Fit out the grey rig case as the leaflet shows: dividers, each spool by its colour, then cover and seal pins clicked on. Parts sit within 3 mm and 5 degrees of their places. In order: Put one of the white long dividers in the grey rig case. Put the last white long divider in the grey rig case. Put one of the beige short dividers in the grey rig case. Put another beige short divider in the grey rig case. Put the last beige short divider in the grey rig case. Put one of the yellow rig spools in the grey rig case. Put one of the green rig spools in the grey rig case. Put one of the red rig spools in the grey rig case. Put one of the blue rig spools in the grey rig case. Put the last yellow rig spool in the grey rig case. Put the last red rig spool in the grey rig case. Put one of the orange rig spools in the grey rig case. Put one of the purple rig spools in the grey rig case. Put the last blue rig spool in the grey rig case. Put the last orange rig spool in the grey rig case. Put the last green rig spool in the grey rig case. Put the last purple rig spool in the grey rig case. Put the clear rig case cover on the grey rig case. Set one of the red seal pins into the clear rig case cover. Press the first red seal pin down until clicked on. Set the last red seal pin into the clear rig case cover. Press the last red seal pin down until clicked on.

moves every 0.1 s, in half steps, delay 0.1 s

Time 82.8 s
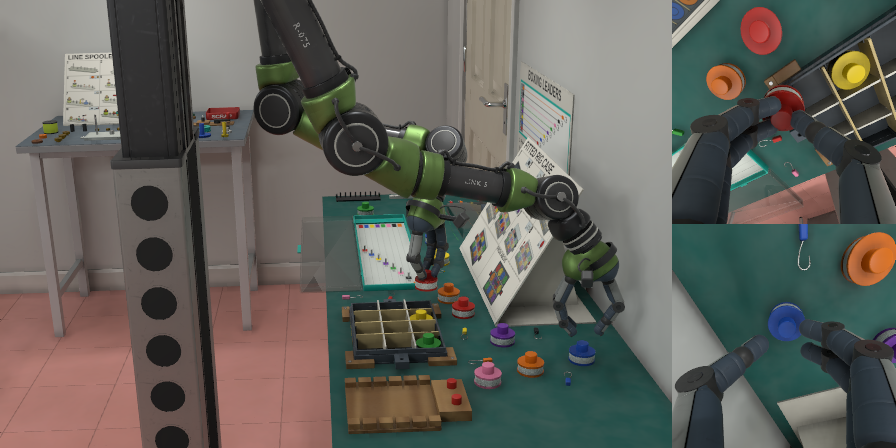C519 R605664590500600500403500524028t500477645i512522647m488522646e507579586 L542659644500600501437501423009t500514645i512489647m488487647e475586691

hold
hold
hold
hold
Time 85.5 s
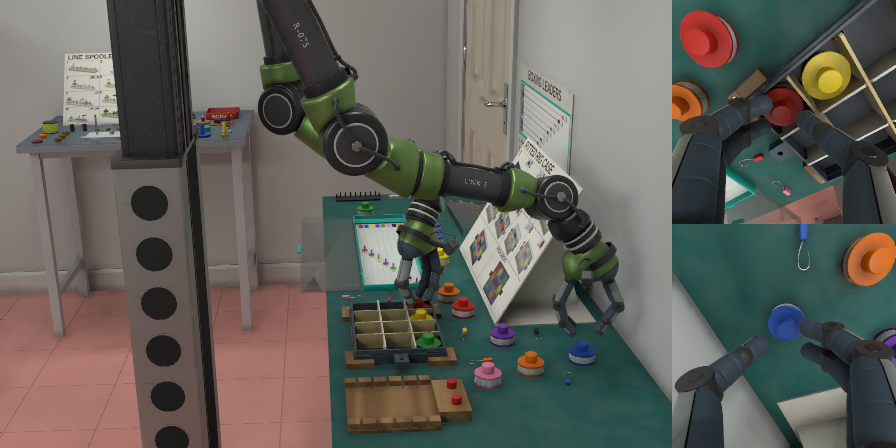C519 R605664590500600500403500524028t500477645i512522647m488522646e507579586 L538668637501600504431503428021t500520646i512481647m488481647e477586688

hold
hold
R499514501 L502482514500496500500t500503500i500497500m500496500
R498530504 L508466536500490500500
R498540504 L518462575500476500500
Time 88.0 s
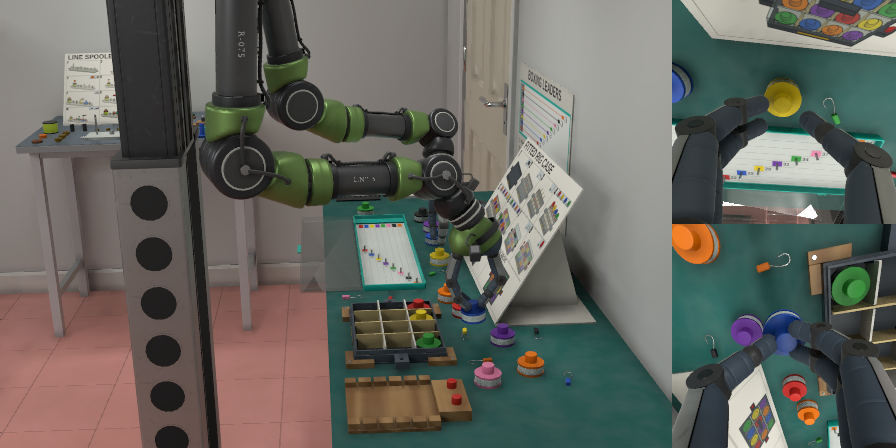C519 R557658607500600500400500505009t500486645i512513646m488511646e460586578 L557664711500600500502500400028t500523646i512478647m488478647e480586697

R409512530
R444508518500494500500
Rt500511495i500489496m500491496
R489500502t500509497i500491497m500493497
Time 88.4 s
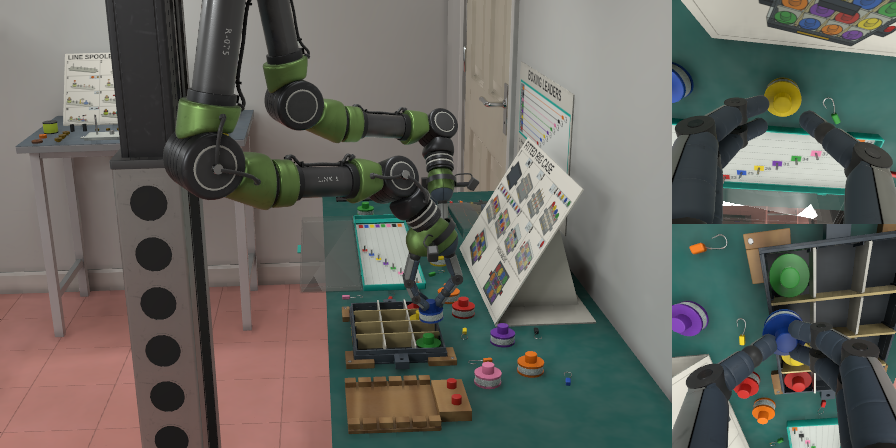C519 R541660612500600500400500499009t500486645i512513646m488511646e450583571 L557664711500600500502500400028t500523646i512478647m488478647e480586698

hold
R496498501501500501500
hold
R497500500
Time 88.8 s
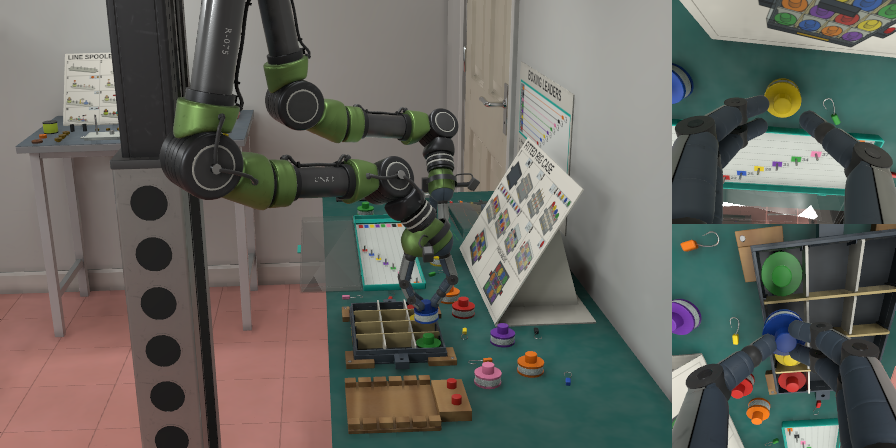C519 R540660613500600500400500498010t500485645i512513647m488512646e450583570 L557664711500600500502500400028t500523646i512478647m488478647e480586698

hold
hold
R500506500496500504500
R499514501491498508500
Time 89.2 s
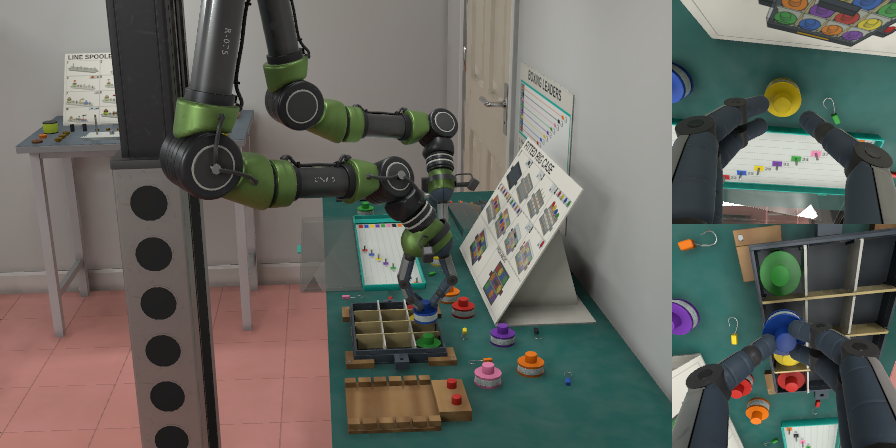C519 R540660613499600500400499498010t500485645i512513647m488512646e450583570 L557664711500600500502500400028t500523646i512478647m488478647e480586697

R499518501491498508500
R499522501
R497526500497500503500
R497532500
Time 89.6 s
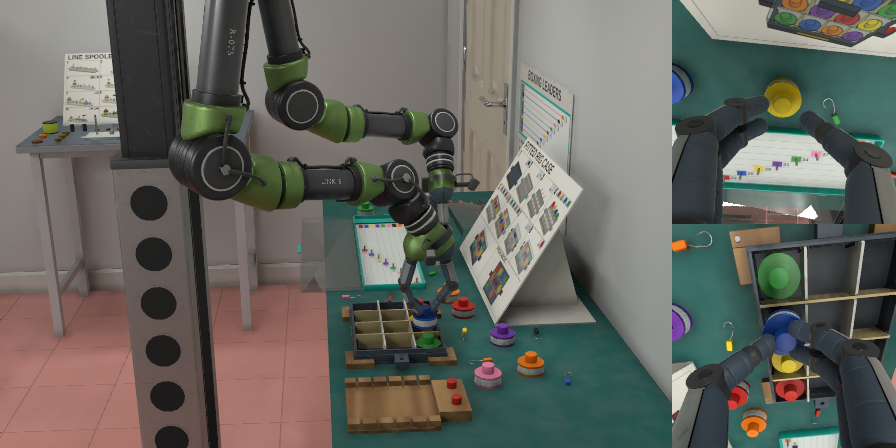C519 R540663613496600496400496498010t500485645i512513647m488512646e453584572 L557664711500600500502500400028t500523646i512478647m488478647e480586698

R497534500
R497534500t500507497i500493497m500495498
R497524500t500502499i500498499m500498499
Rt500499500i500501500m500501500
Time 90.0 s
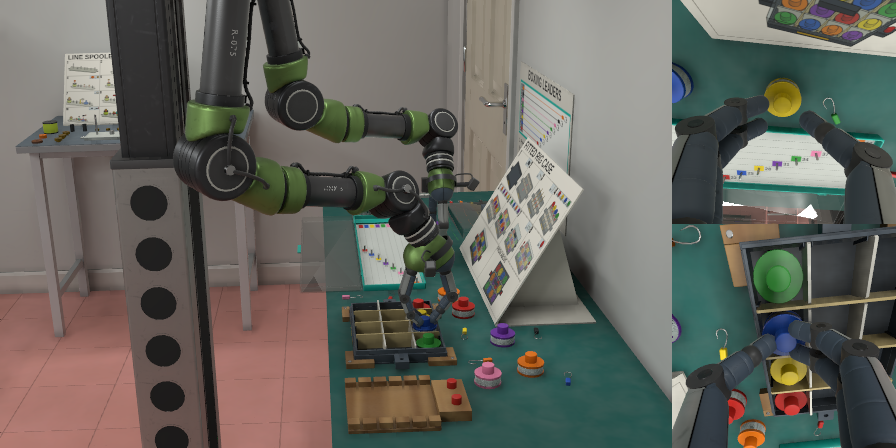C519 R539669613495600495400495498010t500485645i512513647m488512646e454584573 L557664711500600500502500400028t500523646i512478647m488478647e480586697

Rt500498500i500502500m500502500
Rt500497500i500503500m500503500
Rt500497500i500504500m500504500
hold
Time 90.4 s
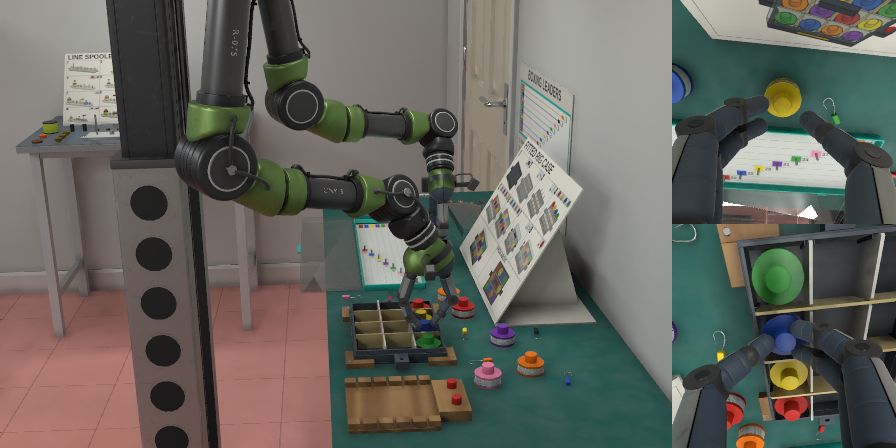C519 R539670613495600495400495498015t500482645i512515647m488514646e455584573 L557664711500600500502500400028t500523646i512478647m488478647e480586697

Ri500503500m500503500
R500498500m500502500
R500490500
R500480500m500501500
R499480499
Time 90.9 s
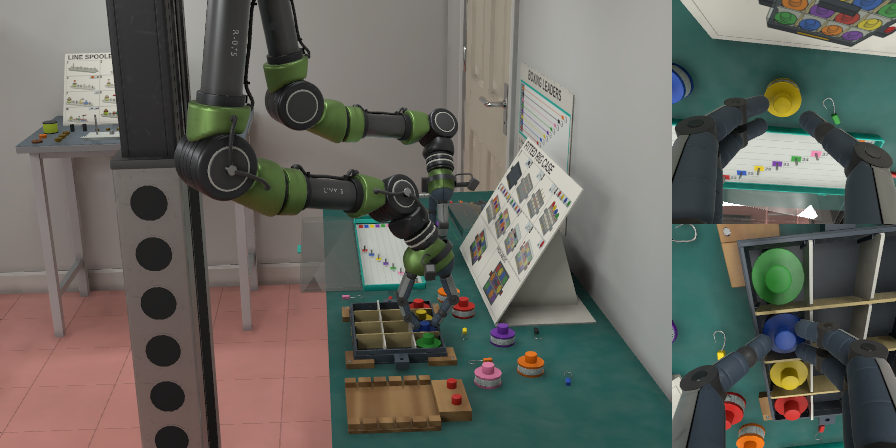C519 R540670613495600496400495498020t500481645i512518647m488518646e455584573 L557664711500600500502500400028t500523646i512478647m488478647e480586697

hold
hold
hold
hold
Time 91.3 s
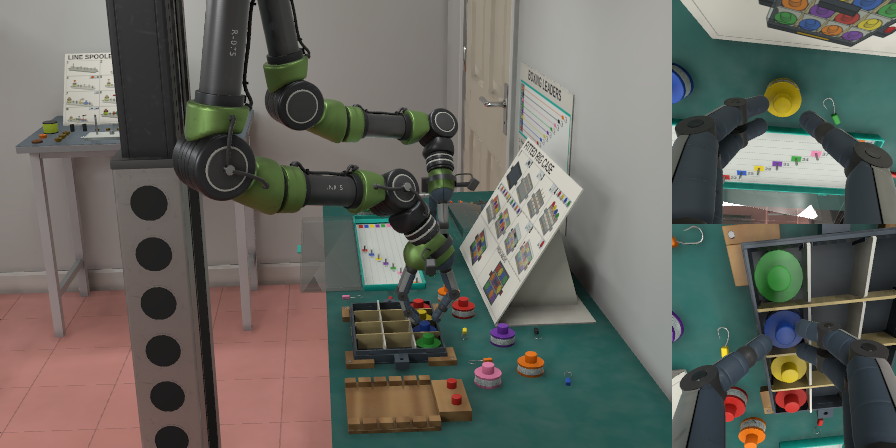C519 R540667613495600496400495498021t500481645i512519647m488518646e454584572 L557664711500600500502500400028t500523646i512478647m488478647e480586697

R502486496504508499500t500496500i500503500m500504500
R505474490511518498500
R510468484522536494500i500503500
R513470475530552492500
R516472470537562491500
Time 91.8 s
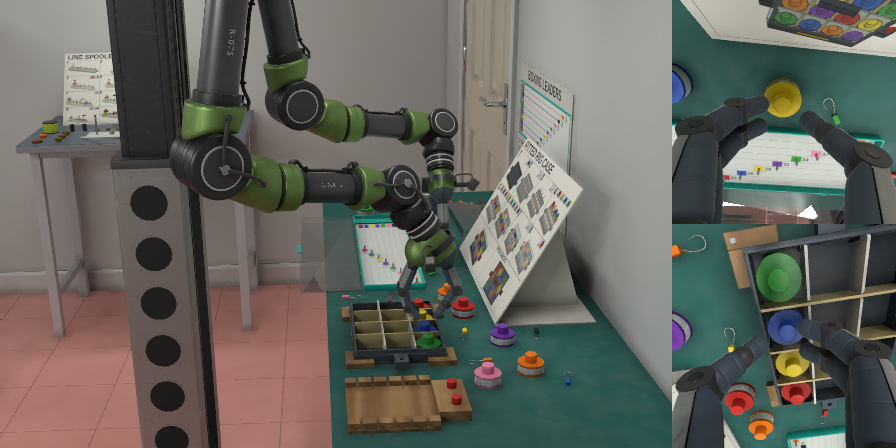C519 R540665612496600501400496506027t500477645i512521647m488521646e452584572 L557664711500600500502500400028t500523646i512478647m488478647e480586697

R518474466542568490500
R519476464543570488500
R519478464543572488500
R518480468545572490500
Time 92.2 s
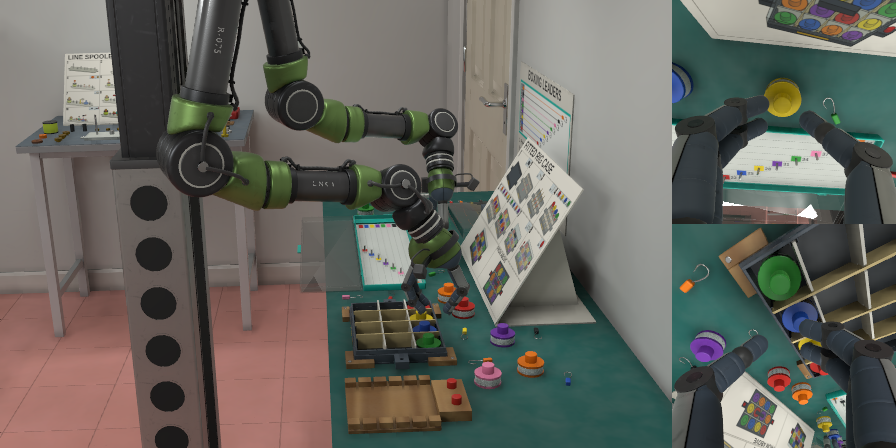C519 R544660608505597523408496539028t500477645i512522647m488522646e446582574 L557664711500600500502500400028t500523646i512478647m488478647e480586697

R515482471545572490500
R510486475543572491500
R507488478542572490500
R504494480543572491500
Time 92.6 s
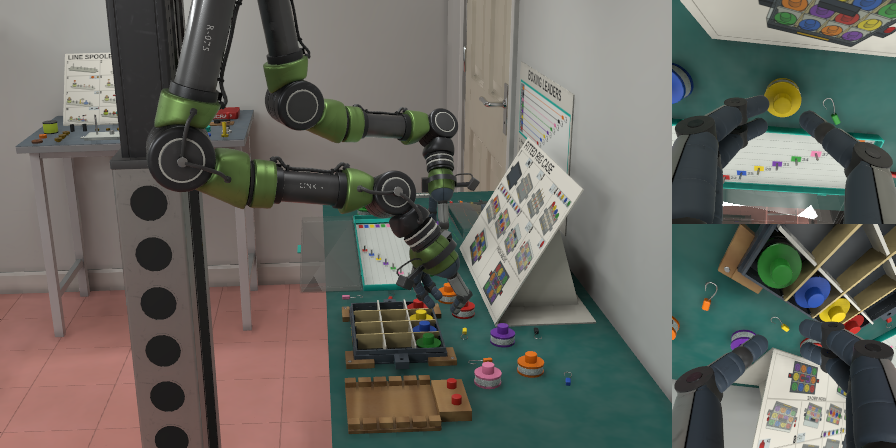C519 R547657603523589540430486570028t500477645i512522647m488522646e441581576 L557664711500600500502500400028t500523646i512478647m488478647e480586698

R503496482545574490500
R501498483545574490500
R500498484545572490500
R501498486545572490500
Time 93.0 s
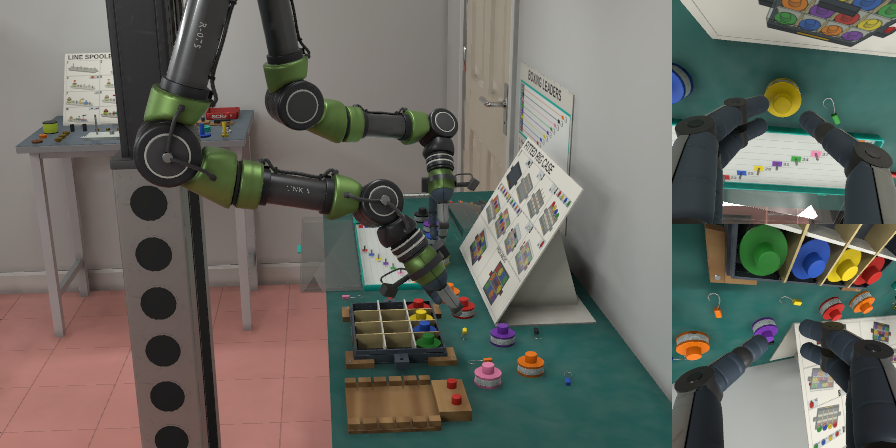C519 R548656601545576547461469587028t500477645i512522647m488522646e436579577 L557664711500600500502500400028t500523646i512478647m488478647e480586698

R501500489545572490500
R501500489545572490500
R501500489545572490500
R502498487545572490500
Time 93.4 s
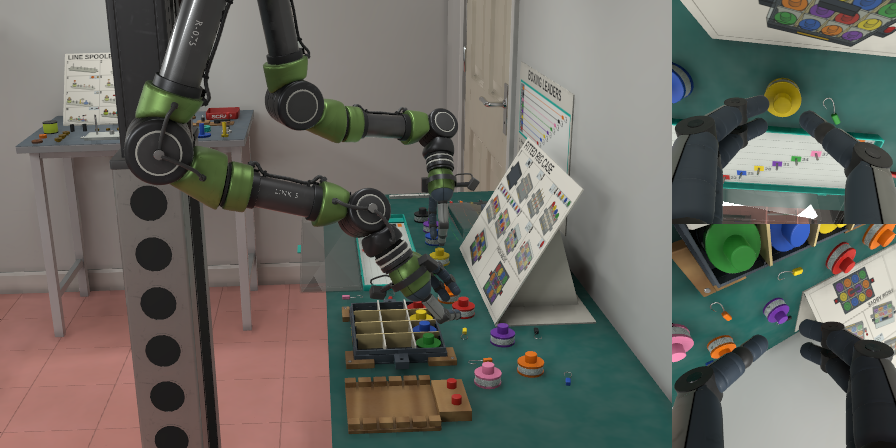C519 R549656599566562542494449586028t500477645i512522647m488522646e433578575 L557664711500600500502500400028t500523646i512478647m488478647e480586698

R501498489546572491500 L500502500
R502500490546572491500 L499514499
R502500490546572491500 L499528499
R503498492545572490500 L496538498
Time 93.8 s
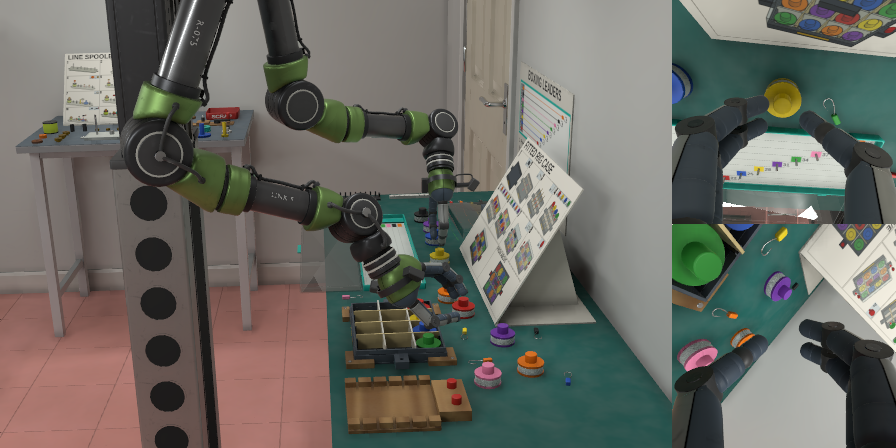C519 R550656597583550526522429567028t500477645i512522647m488522646e433578571 L557665711500600500502500400028t500523646i512478647m488478647e480586698

R503498492545574490500 L497538500t500496500i500505500m500506500
R503498492545574490500 L497528500t500495500i500506500
R503498492546572491500 Lt500495500m500507500
R503498492546572491500 L500506500t500495500i500506500m500507500
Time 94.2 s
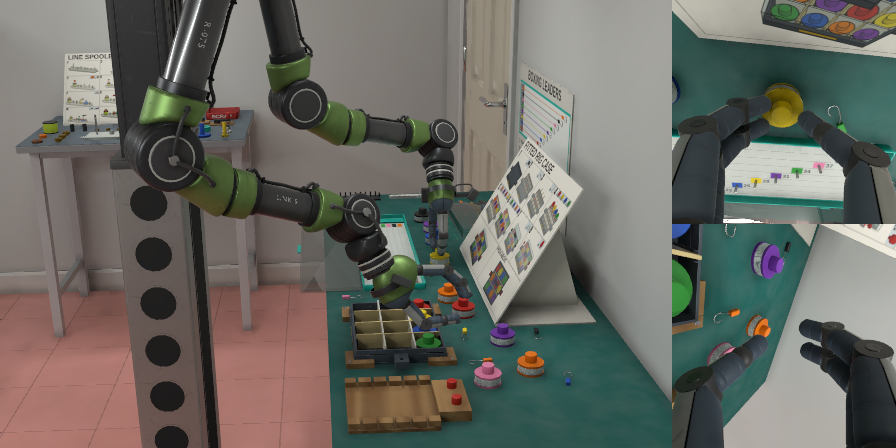C519 R551655595591542502538415535028t500477645i512522647m488522646e438579566 L557671711500600500502500400022t500520646i512481647m488481647e482585698

R503498492546572491500 Lt500495500i500506500m500507500
R506496492546572491500 Lt500495500i500506500m500507499
R509496489545572490500 L497496497t500499500i500503500m500502499
R509496486543572491500 L495478488t500494497i500505497m500506497
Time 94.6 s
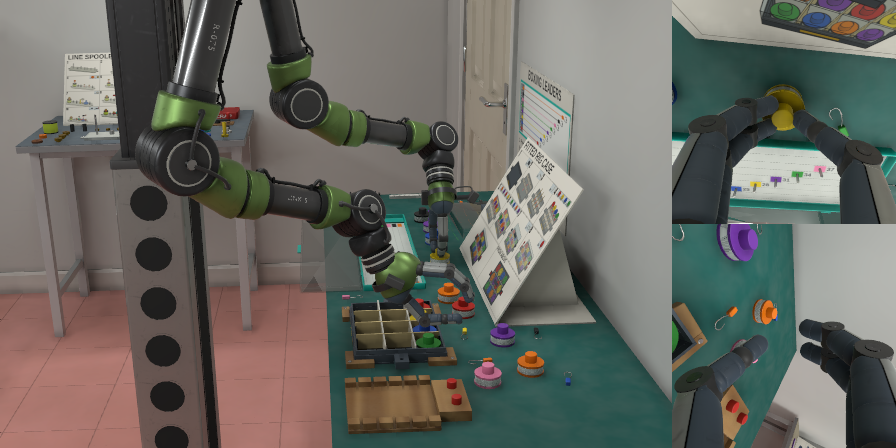C519 R552655593588540476541409497028t500477645i512522647m488522646e443580566 L557672711500600500502500400012t500516646i512487647m488487648e482585698

R511494485543572491500 L490458471t500488495i500508496m500510496
R511494482546572491500 L481446436t500484492i500511494m500513494
R513492481546572491500 L468444397m500513495
R514492477545572490500 L459450366t500486494i500511496
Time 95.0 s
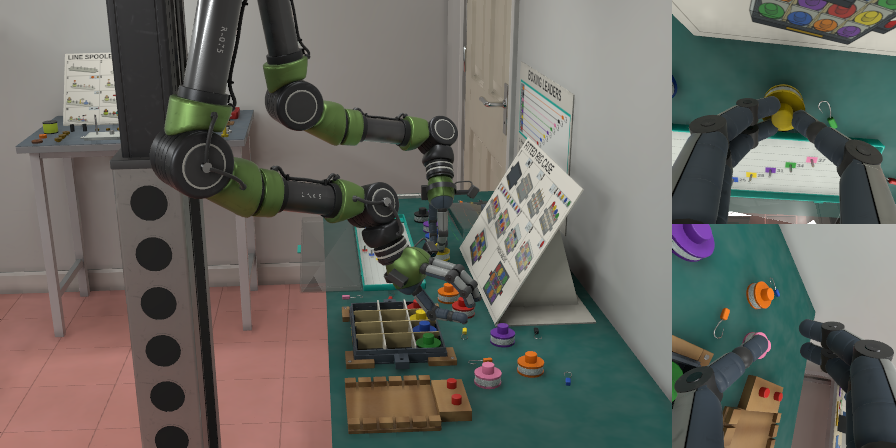C519 R554655590576545453528412461028t500477645i512522647m488522646e447582568 L557667707500600500502500400010t500515645i512488646m488488647e478586697

R514492477545572490500 L454458346i500511496
R516492475545572490500 L452468337
R517492477545572490500 L449476334
R519490476543572491500 L448482332
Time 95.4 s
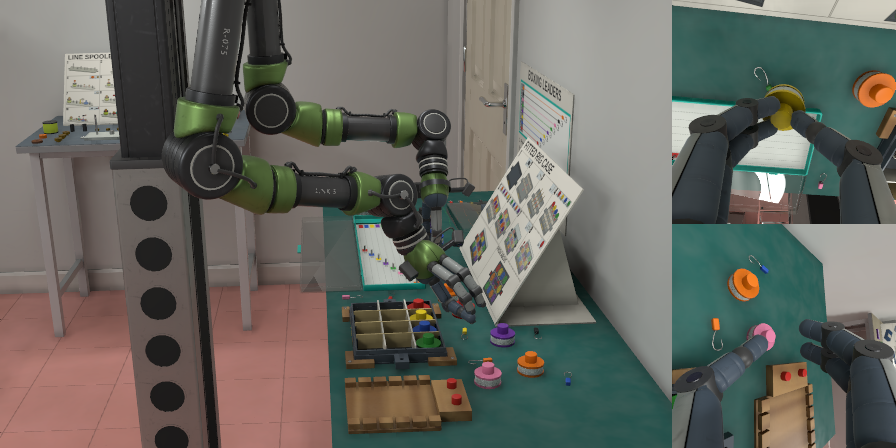C519 R556654586557555439502425434028t500477645i512522647m488522646e450584573 L550660685500600501502501400009t500514644i512488646m488488647e466586693

R517490474544572493500 L449484331
R517490474546572491500 L449486331
R516490473545572490500 L448486330
R516490473545572490500 L448486330
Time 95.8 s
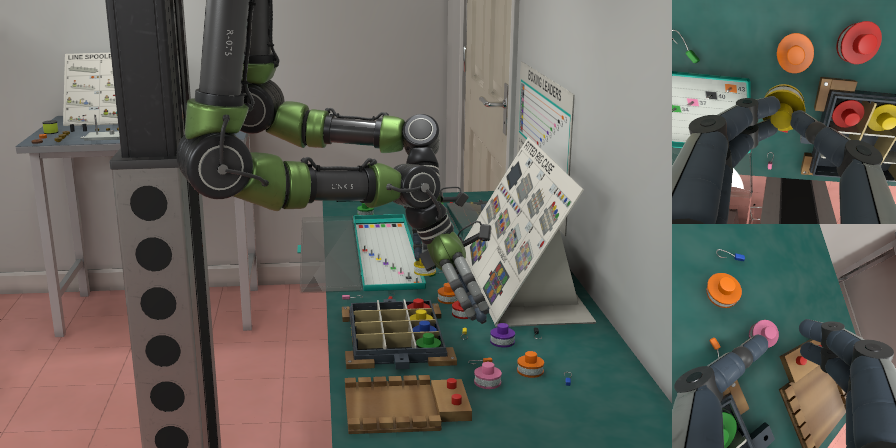C519 R558653582534569436470444423028t500477645i512522647m488522646e454585577 L543657658500600501502501400009t500514644i512488646m488488647e460586695

R516492473543572491500 L450486328
R516490473543572491500 L450490328
R516490473543572491500 L451494330
R515490471543572491500 L452504334
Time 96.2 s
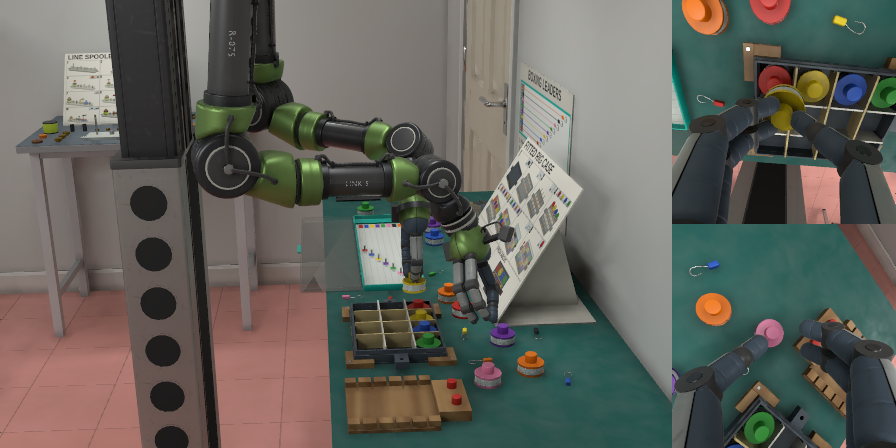C519 R560652578513583445438464430028t500477645i512522647m488522646e458585580 L535655631500600502502502400009t500514644i512488646m488488647e464586696

R515492471545572490500 L454516346
R513492470543572491500 L462526373
R513492470543572491500 L471530403
R515490471542570490500 L481524442
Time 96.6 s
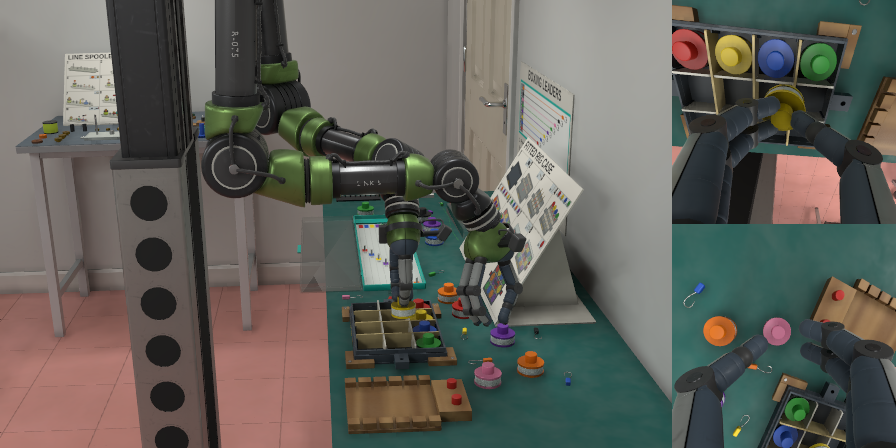C519 R563651574499594465413482454028t500477645i512522647m488522646e462586582 L528657606500600501502501400009t500514644i512488646m488488647e473586688

R512492474539566490500 L490514471
R510492478533556492500
R507494483524542494500
R504496489516526497500
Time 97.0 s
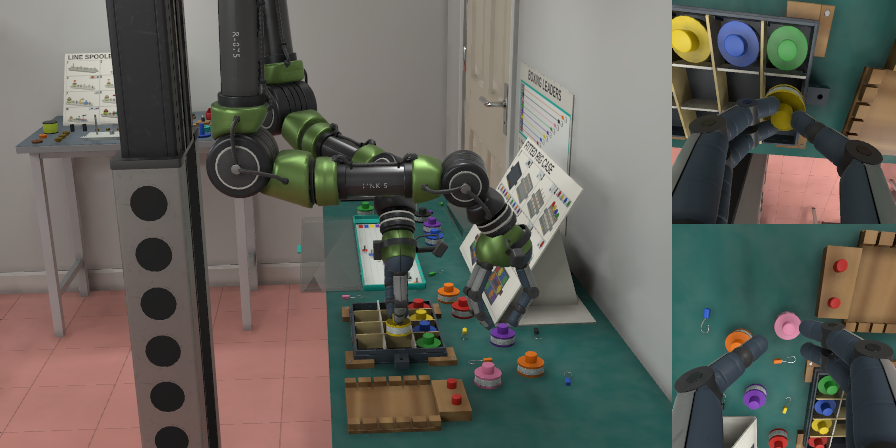C519 R565650570495599488401493487028t500477645i512522647m488522646e464586583 L526660599500600501502501400009t500514644i512488646m488488647e475586684

hold
hold
Lt500488495i500512495m500514494
hold
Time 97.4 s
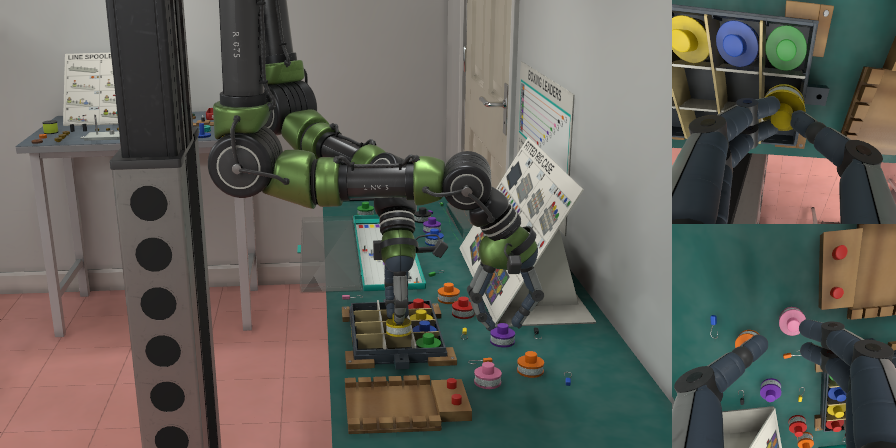C519 R566650568495600496400495497028t500477645i512522647m488522646e465586584 L526660599500600500502500400009t500514644i512488646m488488647e475586684

hold
hold
R497498503
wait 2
R497498503 L500508500505500503500
L501516501511500504500
L503522500511500504500
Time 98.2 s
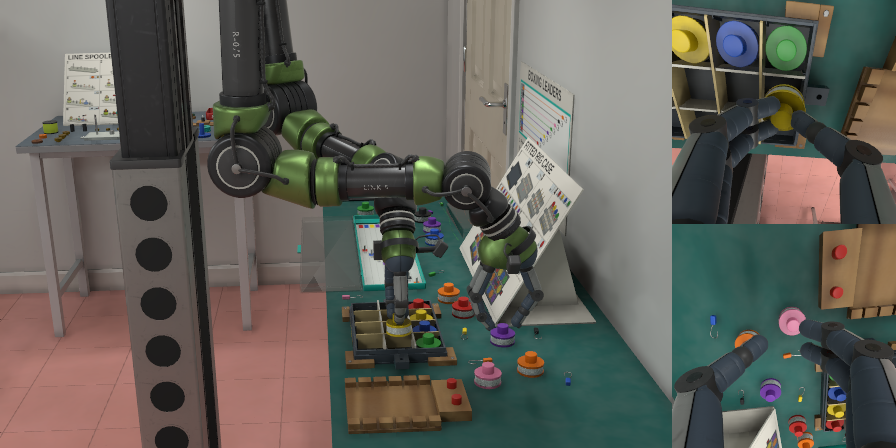C519 R565650568495600496400495498028t500477645i512522647m488522646e465586584 L526661599500600501502501400009t500514644i512488646m488488647e476586684

L500522500
L500526500
L499530501
L497534503
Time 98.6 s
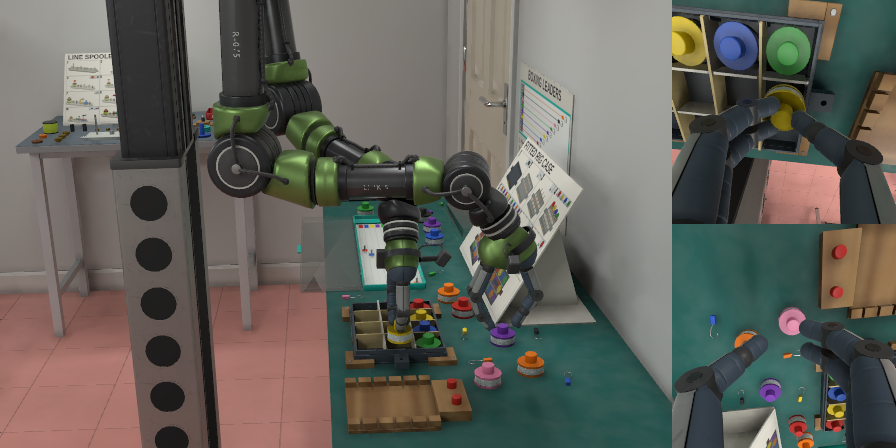C519 R565650569495600496400495497028t500477645i512522647m488522646e465586584 L527664599498600506502506400009t500514644i512488646m488488647e478585681

L497534503t500491497i500509497m500511496
L497524503t500497499i500503499m500504499
Lt500501500i500499500m500499500
L499504501t500502500i500498500m500498500
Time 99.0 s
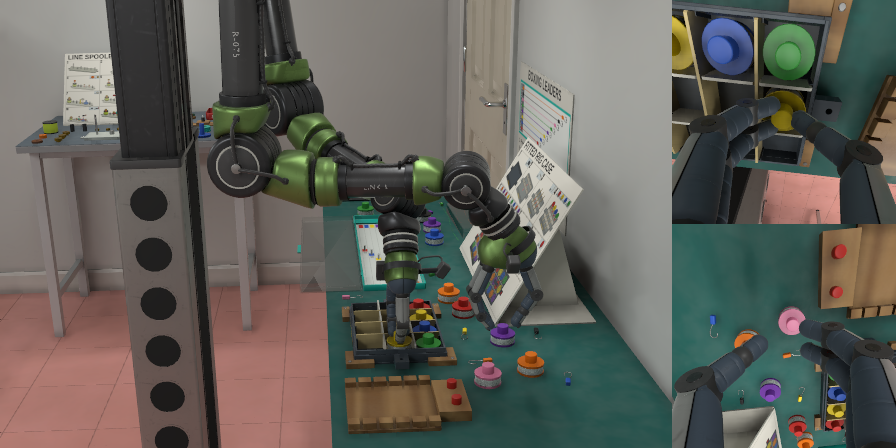C519 R565650569495600496400495497028t500477645i512522647m488522646e465586584 L527670599498600506502506400010t500515645i512488646m488488647e479585679

Lt500503500i500496500m500497500
Lm500497500
hold
Li500497500m500496500
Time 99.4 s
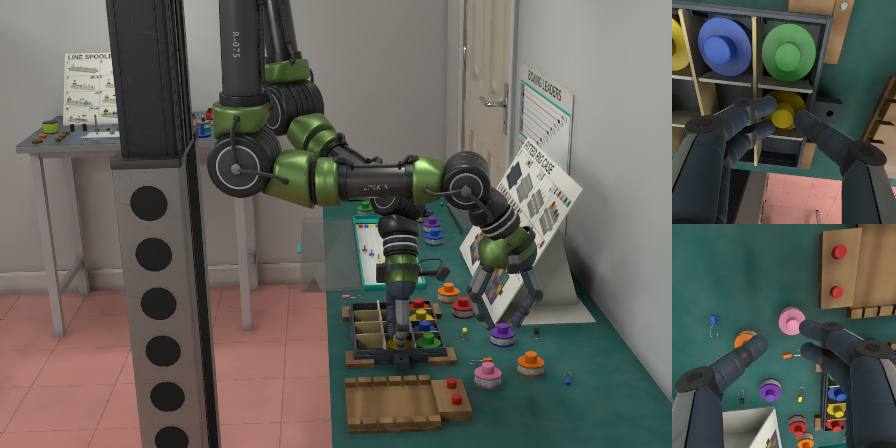C519 R565650569495600496400495497028t500477645i512522647m488522646e465586584 L527670599498600506502506400016t500518645i512485647m488485647e479585679

L499498501
L499488501t500501500m500498499
L499480501
L499480501
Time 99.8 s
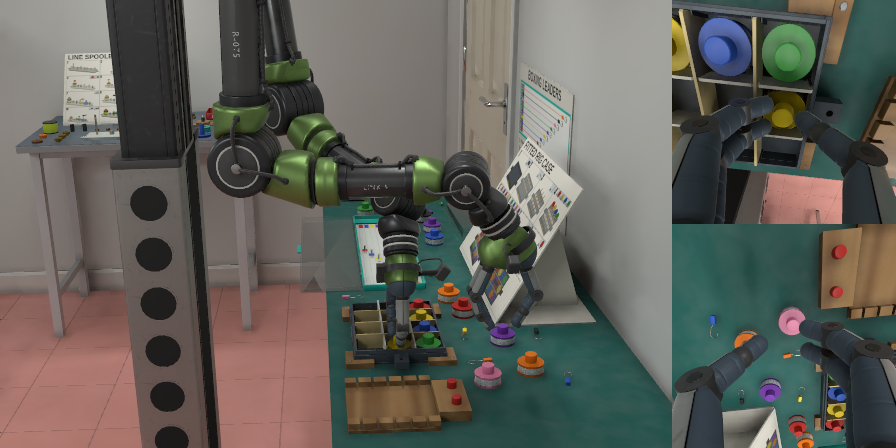C519 R565650569495600496400495497028t500477645i512522647m488522646e465586584 L527670599498600506502506400020t500518645i512482647m488482647e479585679

hold
hold
hold
hold
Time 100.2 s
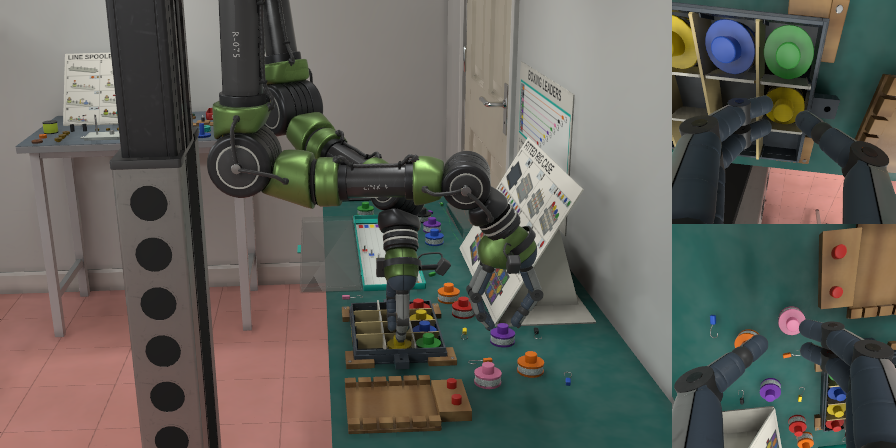C519 R565650569495600496400495497028t500477645i512522647m488522646e465586584 L527668599498600506502506400021t500519645i512482647m488482646e478585680

L506484510t500504500i500496500m500496500
L517470525
L541466552497500500500i500497500m500497500
L560474577
L579484601496500498500
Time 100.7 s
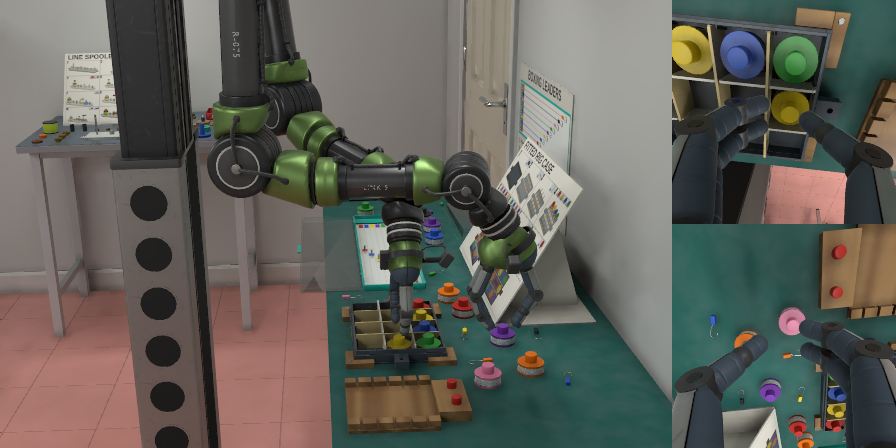C519 R565650568495600496400495497028t500477645i512522647m488522646e465586584 L529664602498600505502505400027t500523645i512478647m488478646e478585682

L589494613496500498500
L593500621496500498500
L595504619496500498500
L591506615497500497500
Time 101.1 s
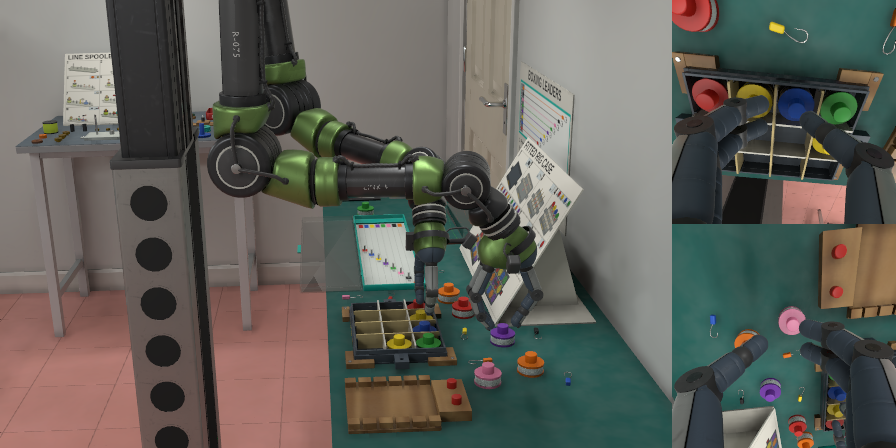C519 R565650569495600496400495497028t500477645i512522647m488522646e465586584 L543663618498600502502502400028t500523645i512478647m488478646e477586687

L584506604497500497500
L568506586
L552506568
L533504543
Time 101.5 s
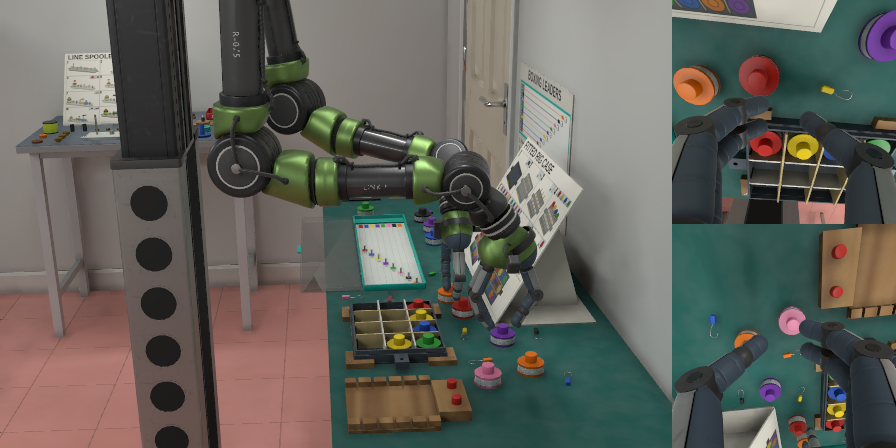C519 R565650569495600496400495497028t500477645i512522647m488522646e465586584 L557664635499600500502500400028t500523645i512478647m488478646e481585688

hold
hold
hold
hold
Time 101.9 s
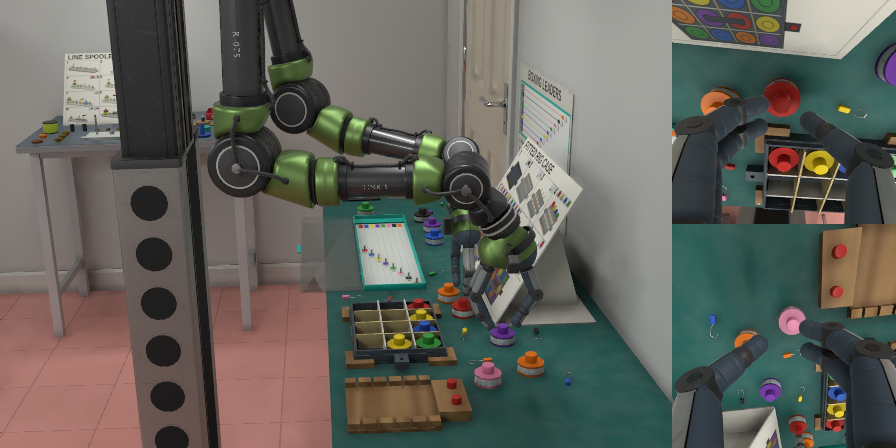C519 R565650569495600496400495497028t500477645i512522647m488522646e465586584 L561664641500600500502500400028t500523645i512478647m488478646e483585688

R500500503494488500500 L497514500
R500500506489474499500 L496528501499502499500
R501502507483456499500 L496540501
R501502507479440500500 L497540500t500497500i500504500m500504500
R502504509475430498500 L497528500t500496500i500505500
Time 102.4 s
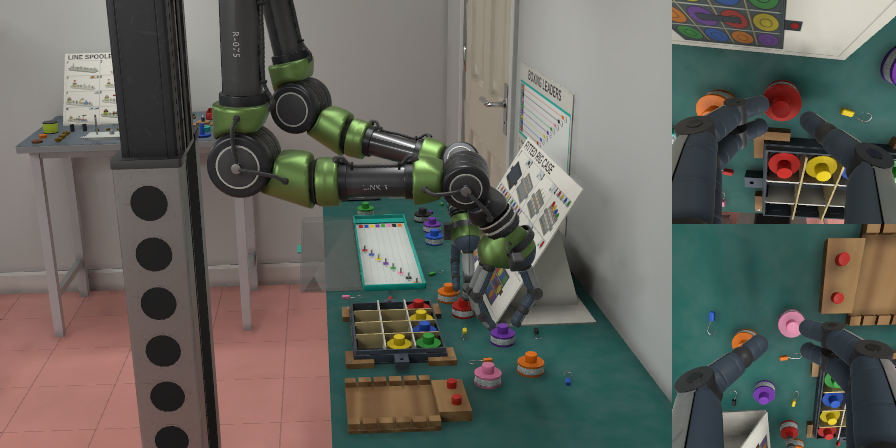C519 R566650569496599491401495487028t500477645i512522647m488522646e465586584 L561668641500600500501500400028t500523645i512478647m488478646e484585688

R502504509472424498500 L497516500i500505500m500504500
R499504508470422500500 Lt500496500i500505500m500505500
R499504508470422500500 Lt500496500i500505500
R499504508470422500500 Li500505500m500504500
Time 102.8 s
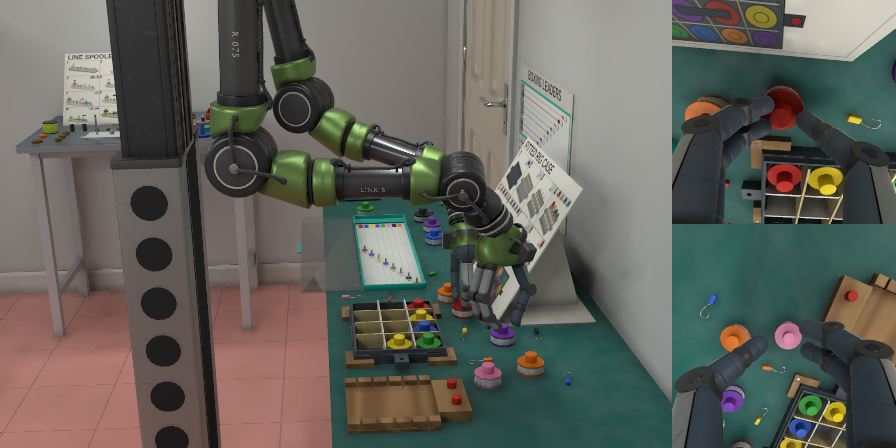C519 R566651570503597476414491450028t500477645i512522647m488522646e463586584 L560672641500600500501500400019t500519645i512483647m488482646e485585687

R501504507470422500500 L497496500500498500500t500496500i500505500m500505500
R501504507472420498500 L492478494t500499500i500506499
R501504507470420500500 L480454483503494500500t500501500i500500499m500505500
R500504506472420498500 L454432460506490500500t500497499i500503499m500502499
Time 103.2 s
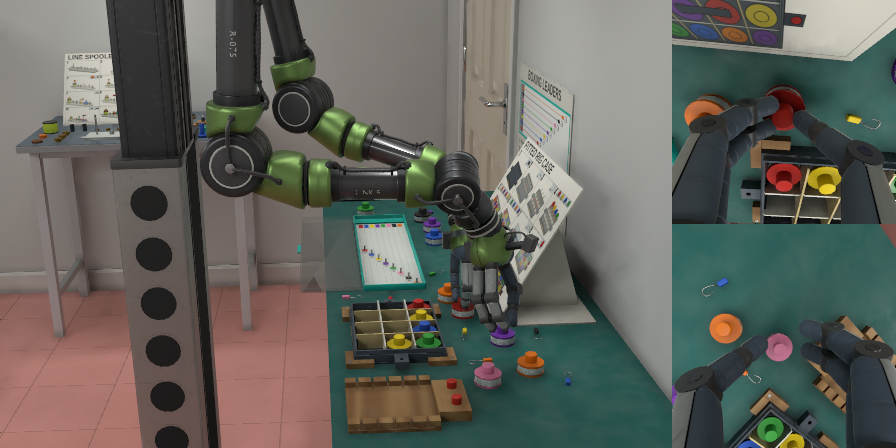C519 R567652571517592464442480421028t500477645i512522647m488522646e462586584 L560671640500600500502500400013t500516645i512487647m488487647e484585687

R500504506470422500500 L426422437507484502500t500490496i500506497m500505497
R498504504470422500500 L399428416504478502500t500485494i500510496m500507496
R500504506470422500500 L381444405501474501500t500486494i500511496m500509496
R500504506470420500500 L374472400497474500500t500487495i500512496m500510496
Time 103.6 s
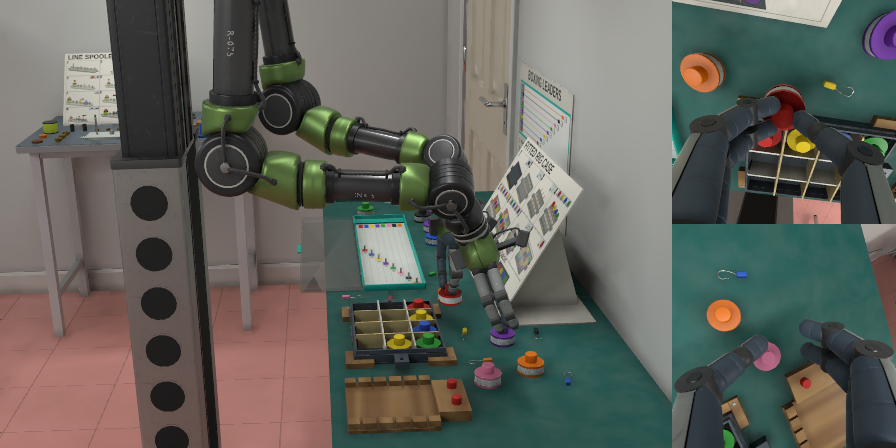C519 R567652571534585460480466408028t500477645i512522647m488522646e460586584 L551660632500600503509503400010t500515644i512488646m488488646e476586689

R500504506470420500500 L377496403493474498500
R501506504470420500500 L394516420493478498500i500512495
R501506504470422500500 L419524438493484498500
R500504503470422500500 L448520463494490500500
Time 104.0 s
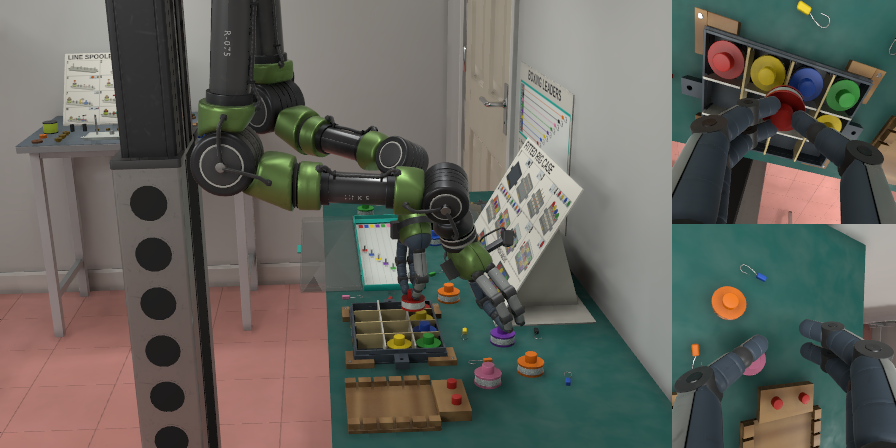C519 R568653572551579466519451415028t500477645i512522647m488522646e458585584 L532658617500600502523502403009t500514644i512488647m488488646e469586693

R500504503470422500500
R500504503470420500500
R501504504470420500500
R503504503470422500500
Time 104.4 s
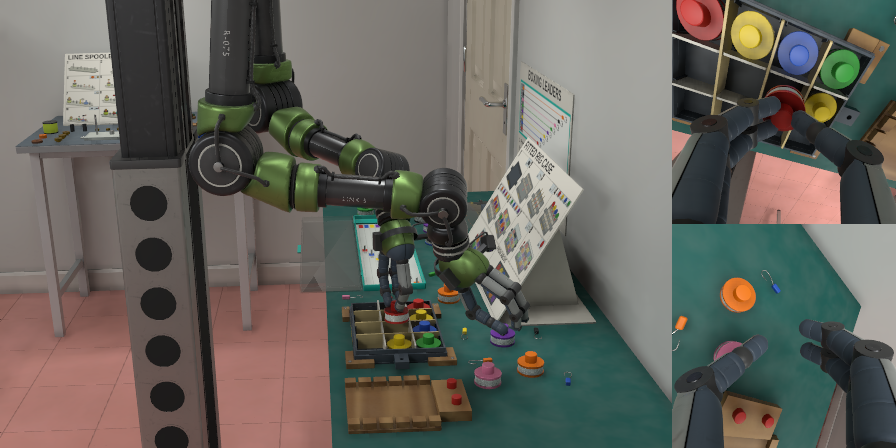C519 R569654573564574478551438440028t500477645i512522647m488522646e458585584 L526660612500600500527500404009t500514644i512488647m488488646e468586694

R503504503469422501500
R504504504470422502500
R507506505469422504500
R508506506469422504500
